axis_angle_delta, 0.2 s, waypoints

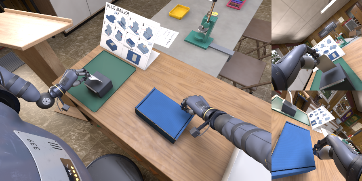R 569 -57 138, 9 26 -96, 33 90 28, 0, tips 16 44 124, 24 53 125, 6 51 125, -10 41 60, -21 41 55. L 335 403 175, 76 12 -64, -63 -11 -77, 0, tips 16 -46 123, 24 -55 125, 8 -55 124, -10 -43 55, -22 -42 51. Base. Camera 213 -135 794, 34 41 -85, 73 -68 -4

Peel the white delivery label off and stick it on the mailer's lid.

right position: 0.0 0.0 0.0; gripper: 0.0; thumb: 0.0 0.4 -0.1; index: 0.0 -0.1 -0.1; middle: 0.0 -0.3 -0.1; ring: 0.0 0.0 0.0; little: 0.0 0.0 0.0
left position: 1.5 -3.3 1.7; rotation: -0.02 0.02 -1.00 0.5; thumb: 0.4 -2.3 -1.2; index: -0.3 1.4 -0.6; middle: -0.3 1.5 -0.9; ring: 0.0 0.0 0.0; little: 0.1 0.1 0.1
base: 0.0 0.0 0.0
